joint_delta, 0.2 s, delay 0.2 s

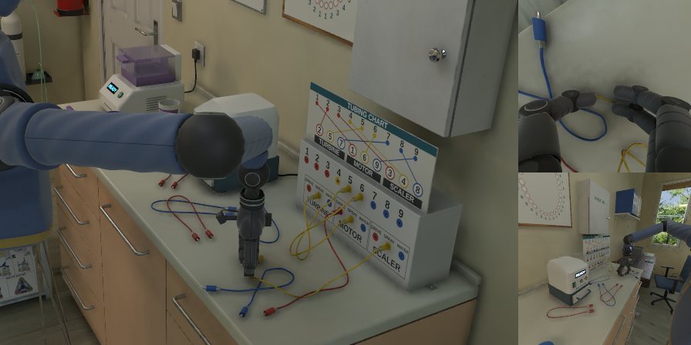R joints 115 54 -126 123 -69 4 84, 621 -333 913, 0 0 -100, 32 95 0, 24, tips 0 -24 158, 15 23 160, -15 22 160. Torso joints 686. Base. Camera 79 -1747 1909, 33 84 -44, 94 -34 5

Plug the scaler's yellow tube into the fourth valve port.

R508500506495492512496500t500500500i500501500m500500500 B500500500
